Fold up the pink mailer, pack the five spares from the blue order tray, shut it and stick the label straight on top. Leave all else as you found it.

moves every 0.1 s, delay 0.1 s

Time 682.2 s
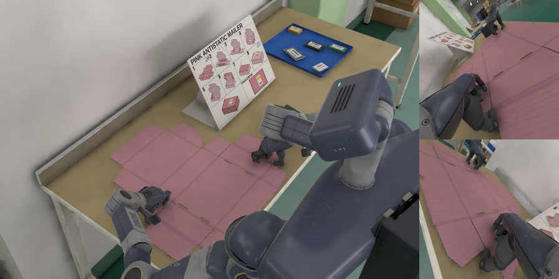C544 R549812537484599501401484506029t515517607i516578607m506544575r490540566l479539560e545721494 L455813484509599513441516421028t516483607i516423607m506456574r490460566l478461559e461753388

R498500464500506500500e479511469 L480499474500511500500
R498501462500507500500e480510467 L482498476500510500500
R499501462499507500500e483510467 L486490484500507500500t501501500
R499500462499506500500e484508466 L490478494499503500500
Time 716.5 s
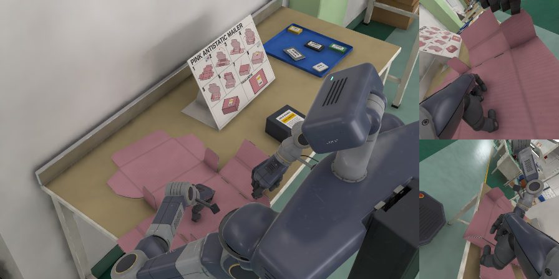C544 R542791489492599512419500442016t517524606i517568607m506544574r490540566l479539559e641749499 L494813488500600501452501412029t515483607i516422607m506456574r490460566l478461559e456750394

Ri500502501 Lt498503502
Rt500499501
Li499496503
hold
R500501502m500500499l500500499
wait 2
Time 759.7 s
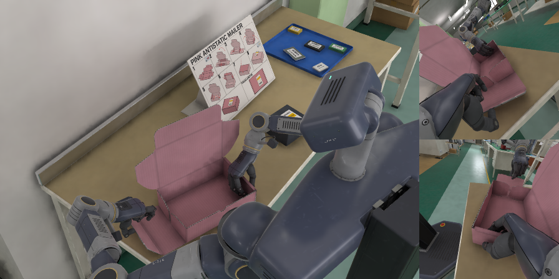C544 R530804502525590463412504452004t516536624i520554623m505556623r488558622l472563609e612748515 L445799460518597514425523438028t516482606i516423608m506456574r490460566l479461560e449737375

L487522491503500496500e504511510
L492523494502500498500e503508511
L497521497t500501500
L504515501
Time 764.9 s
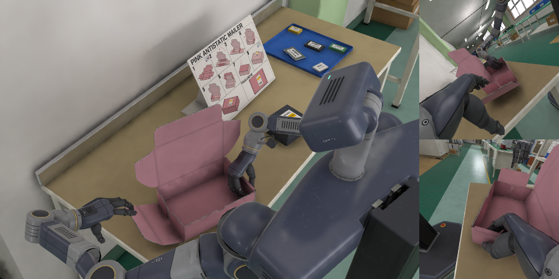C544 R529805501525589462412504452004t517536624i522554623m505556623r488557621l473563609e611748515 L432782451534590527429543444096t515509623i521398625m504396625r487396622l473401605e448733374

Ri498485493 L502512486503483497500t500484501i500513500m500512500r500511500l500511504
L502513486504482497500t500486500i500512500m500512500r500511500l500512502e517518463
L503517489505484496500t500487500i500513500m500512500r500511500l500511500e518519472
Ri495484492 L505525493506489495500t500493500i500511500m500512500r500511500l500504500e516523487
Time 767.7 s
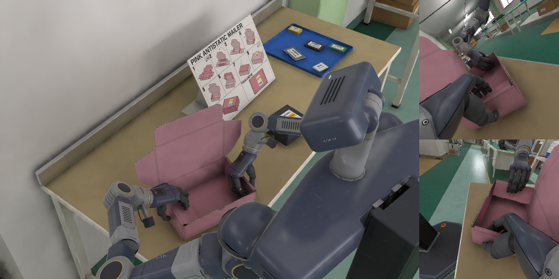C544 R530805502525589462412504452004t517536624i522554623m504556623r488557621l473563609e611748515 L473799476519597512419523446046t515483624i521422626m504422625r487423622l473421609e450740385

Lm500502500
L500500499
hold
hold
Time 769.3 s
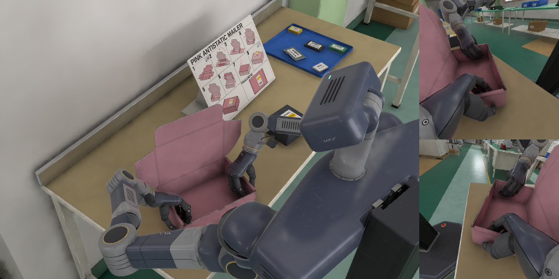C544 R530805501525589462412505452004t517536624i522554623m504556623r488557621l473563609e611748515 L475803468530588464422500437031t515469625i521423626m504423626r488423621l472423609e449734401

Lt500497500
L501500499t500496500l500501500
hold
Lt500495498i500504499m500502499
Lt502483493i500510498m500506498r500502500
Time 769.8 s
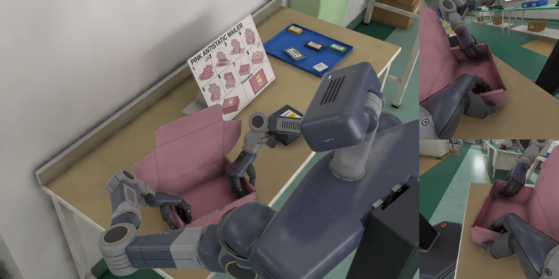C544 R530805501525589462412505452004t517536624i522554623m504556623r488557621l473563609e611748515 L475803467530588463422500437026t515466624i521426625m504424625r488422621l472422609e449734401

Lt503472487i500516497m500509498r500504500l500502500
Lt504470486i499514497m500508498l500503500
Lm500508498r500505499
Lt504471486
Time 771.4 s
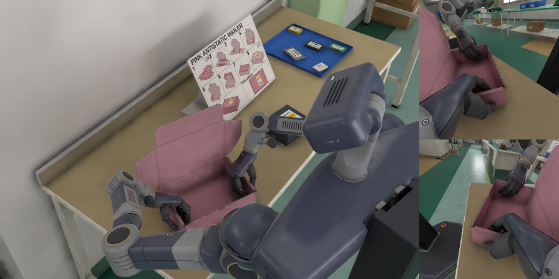C544 R530805502525589462412505452004t517536624i522554623m504556623r488557621l473563609e611748515 L475803468530589465421502439019t517463624i521432624m504427625r488424621l473424609e450735402

L500505498e500500499
L500503498e500500499
L500502499e500498498
L500500499e500499499
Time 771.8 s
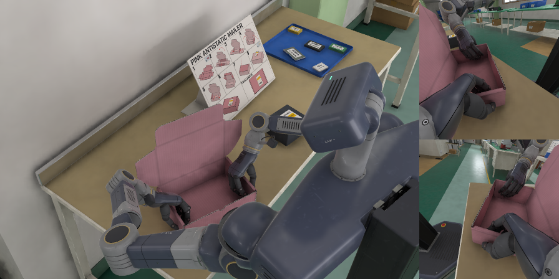C544 R530805502525589462412505452004t517536624i522554623m504556623r488557621l473563609e611748515 L475803468530588464421501438018t516463624i521432625m504428625r488424622l473424609e449734402

L500498499e499497499
L500496499
L501495499i500515495r500506499
L501496499
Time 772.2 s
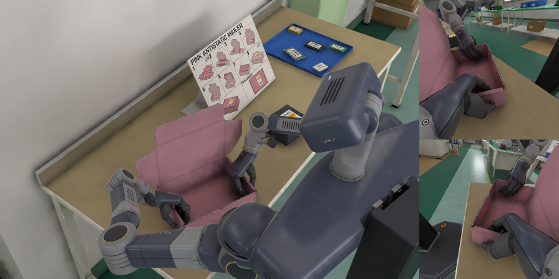C544 R530805502525589462412505452004t517536624i522554623m504556623r488557621l473563609e612748515 L475802468529588463422500438016t515462623i521433624m504428625r488425622l472424609e449733401

hold
hold
hold
hold
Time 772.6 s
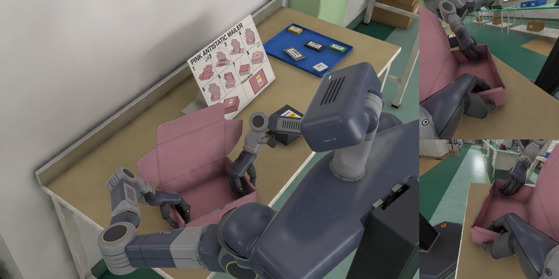C544 R530805502525589462412505452004t517536624i522554623m504556623r488557621l473563609e612748515 L475802468529588463421500438015t515461623i521433624m504429625r487426621l472425609e449733401

hold
L500500499502498496500t506464479i499516495m501508497r500506499l501503500
L499501499504498492500t506463477i499516494m501509496
L499501499504499490500t506462477m500509497l501503500
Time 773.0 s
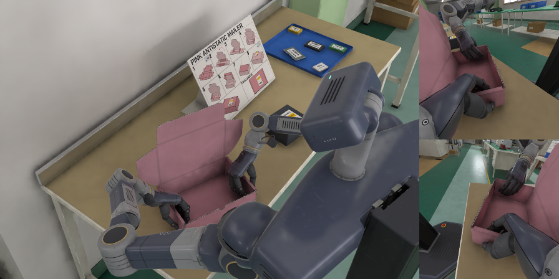C544 R530805502525589462412504452004t517536624i522553623m504556623r488557621l473563609e612748515 L475802467533588466421506438014t516461623i521434624m504430624r487427621l473426609e449735400

L499500500504498490500i499516494m500507498r501505499
Rt506534482r501498500 L499500500505497490500t506462477r501505499l500503500
L498500500505496490500
L499499500503496492500t506461476m500505498
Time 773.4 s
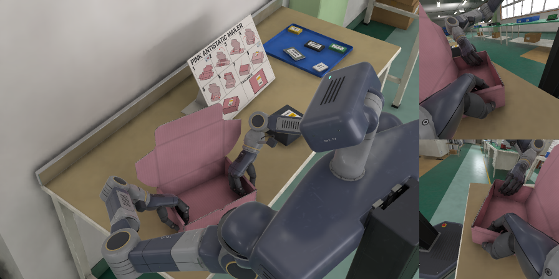C544 R530804502526589462413505452004t517536624i522553623m504556623r488557622l473563609e611748515 L475803467542586471421518441014t516462624i520435624m504433624r488431621l473427609e451740401

Li500515495
Lr500502500
L499499501
hold
Lm500504499r500503500
L499499501501494498500t504469484i500512496m500503499r500502500
L500501502503494504500t501489496i500504499m500501500r500501500l500501500
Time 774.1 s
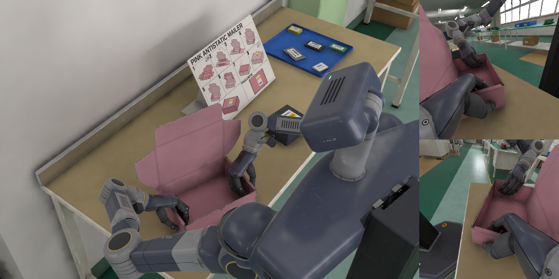C544 R530804502526589462413505452004t517536624i522553623m504556623r488557622l473563609e611748516 L475803467543586471421520442014t516462624i520435624m504433624r488432622l473428609e451740401

L501503502505495510500t500501500i500499500m500499500r500499500l500499500e494494484
L502504502506496513500t500502500i500498500m500498500r500498500l500497500
L503506502506498515500t500502500i500497500m500497500r500497500l500495500
L503507502506499515500t499503500i500496500m500496500r500496500l500495500
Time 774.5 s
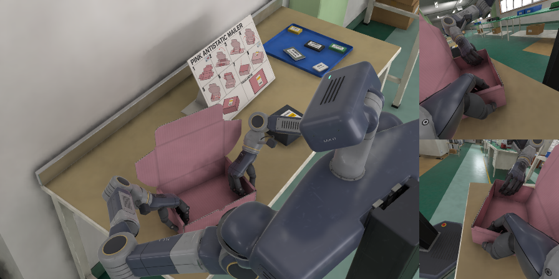C544 R530805502526589462412505452004t517536624i522554623m504556623r488557622l473563609e611748515 L475804468525594479420508441021t517467624i520432624m504430624r488429622l473425609e449736395

Rr500497499 L503506502505500516500t499511500i500493501m500494501r500495500l500498500e494488492
L503506502505500516500t498512500i500493501m500494501r500495499l500502500e494486496
L502505501505501515500i501495501m500494501l500504500
L502503500503501510500t499502500i501500500
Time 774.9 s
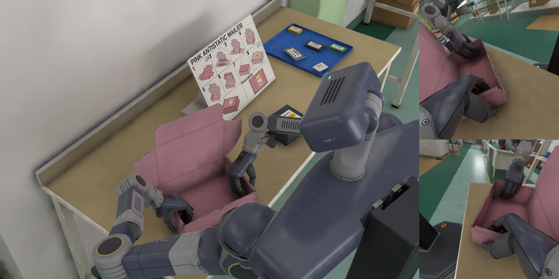C544 R530805502526589462412505452004t517536624i522554623m504556623r488557622l473563609e611748515 L475807470505599485419495442038t516477624i520425625m504423625r488423621l473424609e447731392

Li500503500
Li500503500m500499500
Li500503500r500501501
Li500503500m500500501r500502501
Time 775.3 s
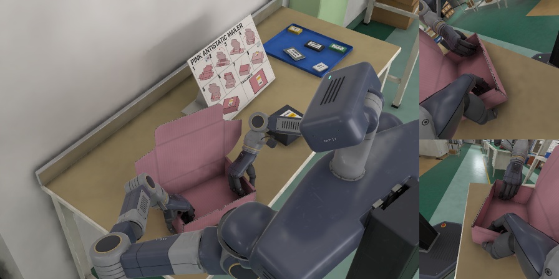C544 R530805502525589462412505452004t517536624i522554623m504556623r488557622l473563609e611748515 L475807470499599486419491442039t515478624i521426625m504422625r488422621l473426609e446730392

Li500501500m500499501r500501500l499501500
L500500499500500499500t500496500m500504500r500505500l499505500
L499500499501500499500i500499500m500505500r500505500l500505500
L498500498501499498500t500496500m500505500r499500500l500501500
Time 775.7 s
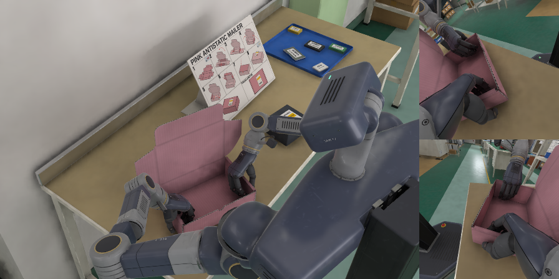C544 R530805502525589462412505452004t517536624i522554623m504556623r488557622l473563609e611748515 L475807470500599487419492442036t515476624i521426625m504424625r488425622l472429609e446731391

L498499498501499498500t500496500m500505500r500498500
L499499499501500499500t500496500m500505500l500499500
Lt500496500m500500499
Lt500496500
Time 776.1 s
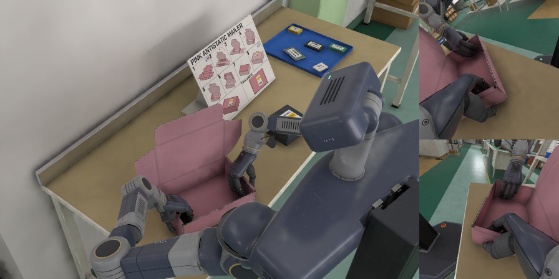C544 R530805501525589462412505452004t517536624i522554623m504556623r488557622l473563609e611748515 L475807470502599488419495442029t515471624i521425625m504428626r488424622l472428609e447732390

Lt500497500
Lt500497500
Lt501492497i500505499m500503499r500502500l500501500
Lt502476490i500514497m500508498r500504499l500502500
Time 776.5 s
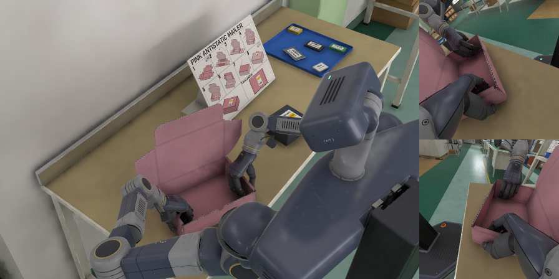C544 R530805501525589462412505452004t517536624i522554623m504556623r488557622l473563609e611748515 L475807469502599488419495442026t515467624i521426625m504426625r488424622l472428609e447732390

Lt505462480i499522494m500512497r500506499l500503500
L501499500t505462479i499521494m500512497r500506499l500504500
Lt505463479m501511497r500505499l500504500
Li500517494m501509497r500505499l501505500
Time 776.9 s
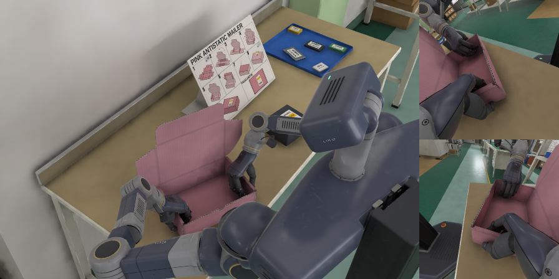C544 R530805502526589462412505452004t517535624i522553623m504555622r488556622l473563609e612748515 L473808469502599488419494442005t516456620i520438623m504435623r488431621l472432609e447732390

Lt505470483i500515495m500506499r500504500l500502500
Lm500507498l500502500
Lt505469482i499516494m500507498r500503500l500502500
Lr500504499
Ll500502500
L505498501502500498500
L504497501503499496500
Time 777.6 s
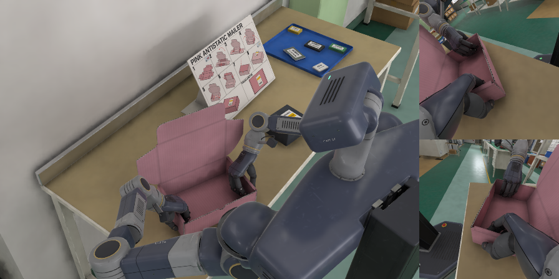C544 R530805502526589462412505452004t517535624i522553623m504555622r488556622l473563609e611748515 L473807469502599488419494442004t516457621i520439623m504436623r487435621l472434609e447732389

L504497501504499494500m500507497
L503497501505499493500r501504499
Ri498485492m500496498r500497499 L503496501505498493500i500515494
L503495501505498493500
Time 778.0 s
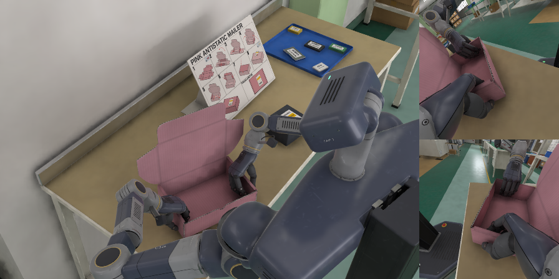C544 R530805502526589461412505452004t517535624i523553623m504555622r488556622l473563609e612748515 L474807469509599493419503442004t516457622i520439623m504437623r488436620l472434609e448736386

Ri496484492 L502496501i500513495
Ri493483491r500497499 L501496502503497496500t504467481m500505498
Ri495484492
Ri501489495
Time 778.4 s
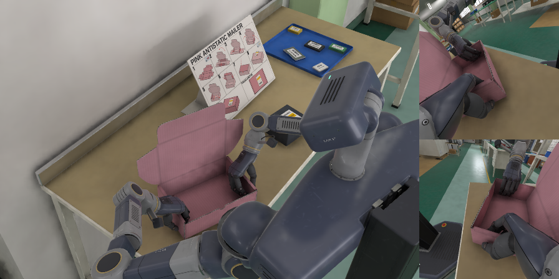C544 R530805502526588461412505452004t516535624i519553623m504555622r488556622l473563609e611748515 L474807469512599495419507442004t516458622i521440623m504438623r488437620l472434609e448737386

hold
Ri498486493r501496499 L502498502501497499500l501502500
L503500502498498503500
Rt506534483i500488495 L504501502497498506500e496488510
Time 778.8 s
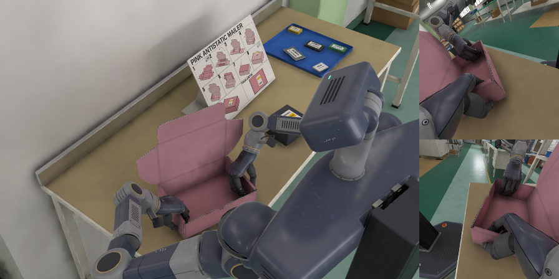C544 R530805502526588461412505452004t516535624i517553623m504555622r488556622l472563609e611748515 L474807469508599492418502442004t516457622i521440624m504438623r488436620l473434609e448735387

Ri503492497r500498499 L505503502496499507500t504468481m501506497l500501500
L505502502496499505500
Ri501488495 Lt504469482l499501500
Ri500487494r500496499
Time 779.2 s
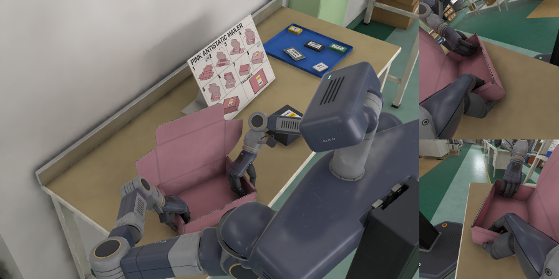C544 R530805502526588462413505452004t516535624i520554623m504555622r488556622l472563609e611748515 L473808469500599487419493442004t516457622i521439624m504437623r488436620l473435609e446731390

L504500501l499500500
Ri499486493 Ll500499500
Rr500498499 L504499501497499497500t503474486i499510496m500504498
Ri500487494 L503499502492498492500t502478490i500508498m500503499r500502500
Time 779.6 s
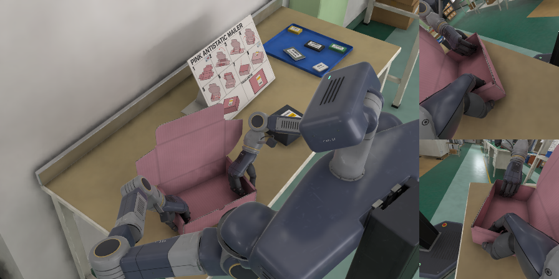C544 R530805502527588462413505452004t516535624i519553623m504555622r488556622l472563609e611748515 L474808469502599486419493441004t515458622i521439623m504437623r488436620l473434609e447731391

Ri501488495 L503498502489496488500t502481491i500506498l500501500
L503497502488496487500t502482492i500505498m500502499
Rt505534483i500487494m501497499r501497499 L502498501488496487500i500503499
L501500501487495486500t507480491
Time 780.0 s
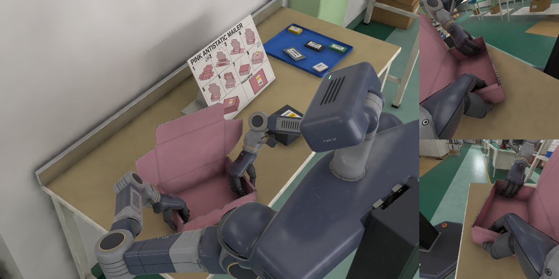C544 R530805502526588461412505452004t516536624i520554623m505556623r488557622l472563609e611748515 L474806469518594473420498440006t510462623i521442623m504439622r488437620l473435609e448734398

L500505501488495488500m500498501l500499500e508508522
L499511501491496491500t508477490i500501499e508508517
Ri501487494r500496498 L499516499492496494500e508510513
L500519499l500501500e509513512
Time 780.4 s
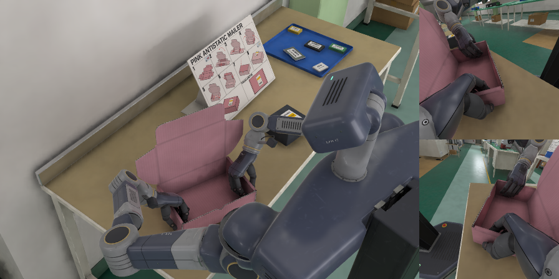C544 R530805502526588461412505452004t516536624i518555623m505556623r488557622l472563609e610748515 L475805469524592470421501439009t511464624i521443622m504437623r488438620l473434609e449734401

L500520498t507476490e509513513
Le508512514
L500516497l500499500
L500511497
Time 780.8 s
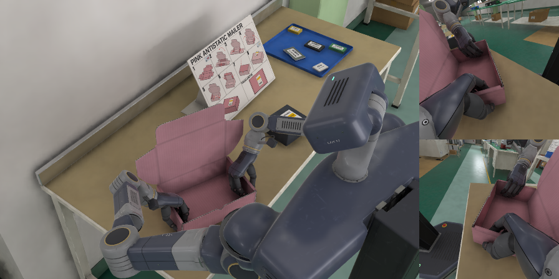C544 R530805501526588461412505452004t516536624i518555623m505556623r488557622l472563609e610748515 L474806470522593471420500439009t512464624i521443622m504437623r488438620l473435609e449734401

L501506498t505477491
L501501498
L501500498l500501500
L501501499
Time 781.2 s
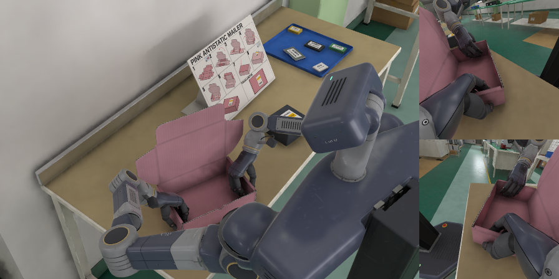C544 R530805502526588461412505452004t516536624i518555623m505556623r488557622l472563609e611748515 L474805469524592468421499439008t510463623i521442622m504437623r488438620l473434609e449734401

hold
hold
R500500500500500500500 Ll500499500
L501503500495496495500
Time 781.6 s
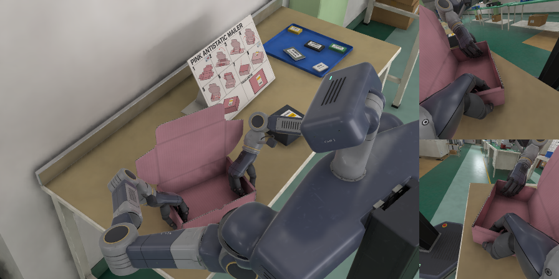C544 R530805502526589462413505452004t516536624i518555623m505556623r488557622l472563609e611748515 L474804469525591467421499439008t510463623i521442622m504437623r488438620l473435609e449734402

hold
L501504499l500501500
hold
R500500500500500500500
hold
R500500499 Lt508479492
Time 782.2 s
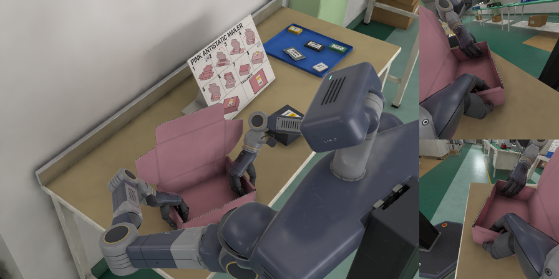C544 R530804502527589462413505451004t516537624i518555623m505556623r488557622l472563609e611748516 L474804469526591467421500438008t510462623i521442622m504437623r488438620l472435609e449734401

Ll500499500
Rt505531485 Lt508480492
R500501498499501500500t502516494i501494497m500498499r500498499 Lt504490497
R501503497498502499500t500499500i500501500m500501500r500501500 Lt499500500i500499500l500501500
R501503497t500499500i500502500m500502500r500502500l500502500 L501504499t500501500i500498500m500498500r500498500l500499500
Rt500498499i499503500m500503500r500503500l500503500 Lt501501499l500498500
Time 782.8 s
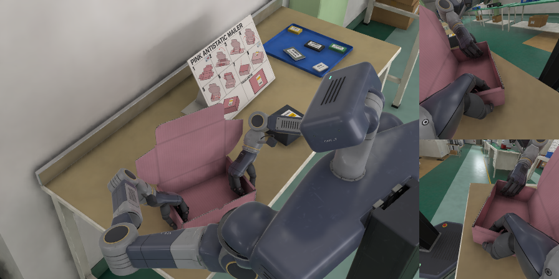C544 R530805502526588461412505452007t515534624i518556623m505557623r488558622l472563609e611748515 L475804469527590467422500438011t509465624i521442622m504437623r488438620l472434609e449735401

Rt501498499i499504500m500504500r500504500l500505500 Li500501500m500501500r500499500
Rt501494500i500505501m500505501r500507500l500504500 Li500503500m500503500
Rt500494501i501505502m499504502l500501500 Lm500503500r500501500l500499500
Rt499497501i501504502m499503502l501500500
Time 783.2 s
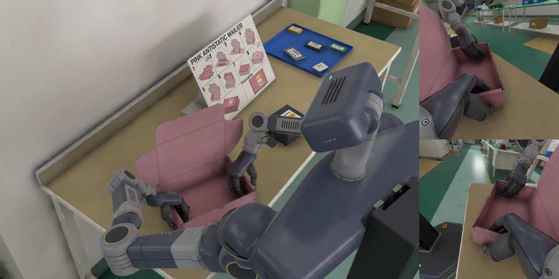C544 R530805501526588461412505452018t516529624i518561624m505563624r488565622l472568609e611748515 L475804469528590467422501437012t509467623i521443622m504438623r488436620l472432609e449735401

Ri502503501m499502501 Lt502497500
hold
L499504498t502496500
Ri501501500
R500496501502501503500 L498498501500500499500t502496499
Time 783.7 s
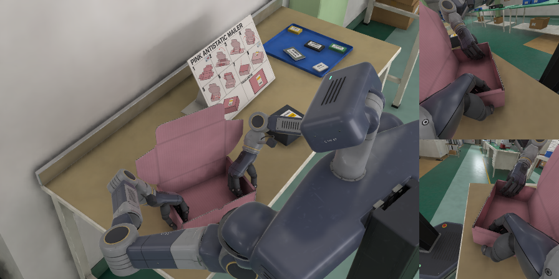C544 R530805501526588461412505453021t515528624i520565625m504565625r488566622l472567609e611748515 L475804469528590466422501437011t509467624i521444622m504439623r488437620l472431609e449735401

R499487505506501508500 L496489504507501501500t502496499
R498480507509502511500 L495480506512502502500
R499477507511502513500 L496477506514502504500t501497499
R499477507511502513500e519497495 L497477506515503504500e495492486
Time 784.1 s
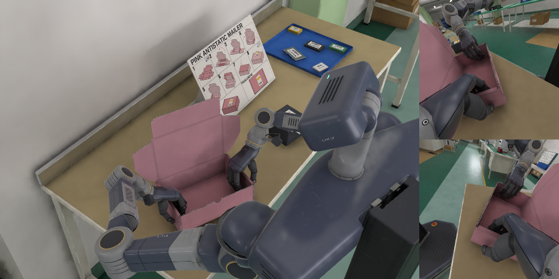C544 R528797505509596474411496455022t515528624i521565625m504565625r488566622l473567609e619748513 L472796473522596483420508441009t511465623i521443623m504439623r488437620l472431609e448733396

R498478507511502513500e517497495 L496477506515503504500e496493487
R498479508511501513500 L495478507516503504500t500498499e497496486
R498480508510501513500 L494480507516503504500t499498500i500502499
R503487507509502512500 L492487502514502503500
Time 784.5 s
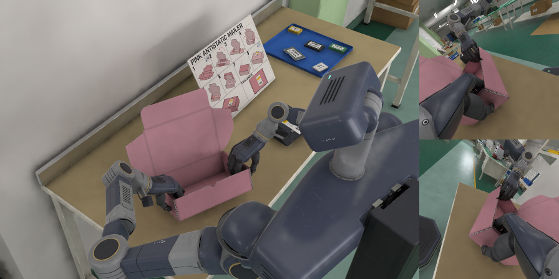C544 R526789509491599487412486455022t515528624i521565625m504565625r488566622l473567609e627748510 L470788477516599503417515446009t511465623i521442623m504439623r488437620l472431609e446731389

R511497507507501511500 L488497495512501501500t499498500
R511506505504500508500 L490506494509501499500i500503499
R507513504 L493513496t499501500
R505517504i500495499r500496499 L494516497t500502500i499508497m500504498
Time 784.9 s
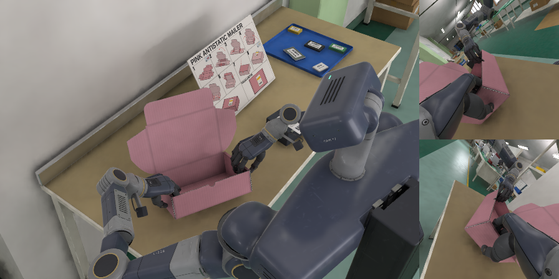C544 R528790511479598493414478454026t515528624i521570626m504570626r488570623l473570609e632753503 L467790476516598515416521450011t510463623i522438624m504436624r488434621l472430609e448736384

R504518504i500494499m500494498r500495498l500498500 L495517498t500502500i499509497r500504499l500502500e502505501
R504516503i500493499m500493498r500494498l499497501 L496513498i499511496m500505498
Ri499492499r500494498l499496501 L496506497m500506498r500505499l500503500
Ri499492498m500493498r500493499l499495500 Li499512495r501505498
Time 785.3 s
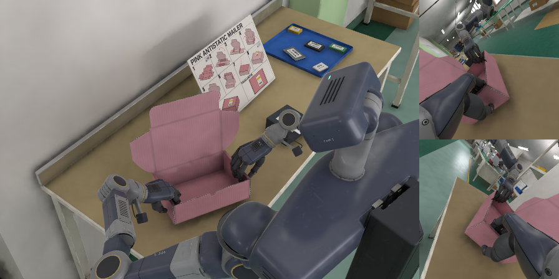C544 R528795511479598494414478454025t515528624i521569626m504569626r487569622l472570610e632755502 L467795477516598515416522451013t510465623i521439624m504436623r488435621l473430610e448738385

R505502504i499491498m500492498 Li500513495m501507498r501505498l500503500
R505502504t500499500i500492498m501493498r500494499l500497499 Li500514494r501506498l500503500
R505487505499503499500t500490500i500502498m501503498r500502499l498505500e505492504 L493485496500496500500t501513500i500503497m501497499r500496500l499496500
R506463507499506501500t500486500i500508498m501509498r500508499l500508500e508484508 L492461494501493499500t503520501i499492500m500490500r499487500l500487499
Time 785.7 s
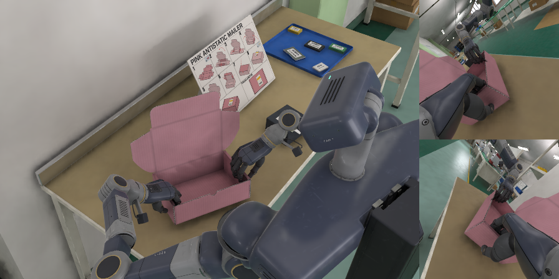C544 R528792511479598493413478455029t515526624i521569626m504569626r487569622l471571610e632754502 L467792477516597516416522450015t510468623i522439623m505437623r489434621l473430610e448737384

R507443510499511504500i500509498m500510498r501509498l501509500e514484504 L490442489504484497500t503518501i499488501m500486501r499486500l499489500
R507434511498517508500i500506499m500507499r501507498l501508499e518488496 L491434484508475495500t503510501i499488501m500486501r499489500l500491499
R507432512498522511500i500504500m500504499l502504499e519490492 L490431481510468493500i499491500m500490500r499494500l501497499
R508432515497524512500l501497501e519490492 L487431480511464492500i499493501m499495501l501503501
